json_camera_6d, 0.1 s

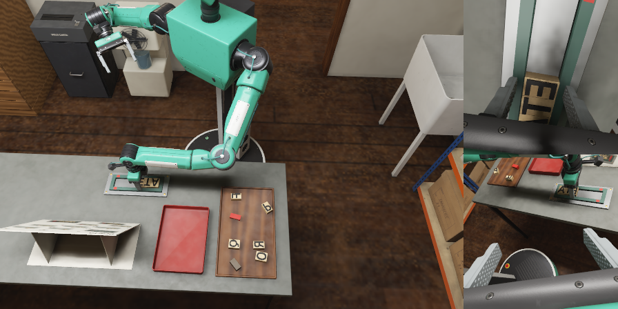R -469 -383 1485, 42 89 19, -89 45 -12, 110. L -407 119 1564, -1 56 83, 4 -83 56, 62. Base. Camera 1405, 0 -56 -83
{"right": {"position": [-0.469, -0.383, 1.485], "rotation": [0.193, 0.112, -0.975, -0.885, 0.448, -0.124], "gripper": 0.110}, "left": {"position": [-0.407, 0.119, 1.564], "rotation": [-0.999, -0.039, 0.011, 0.038, -0.828, 0.560], "gripper": 0.062}, "base": [0.000, 0.000, 0.000]}

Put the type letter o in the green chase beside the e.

{"right": {"position": [-0.469, -0.383, 1.485], "rotation": [0.194, 0.112, -0.975, -0.886, 0.447, -0.125], "gripper": 0.110}, "left": {"position": [-0.391, 0.113, 1.538], "rotation": [-1.000, -0.006, -0.018, -0.006, -0.815, 0.579], "gripper": 0.062}, "base": [0.000, 0.000, 0.000]}
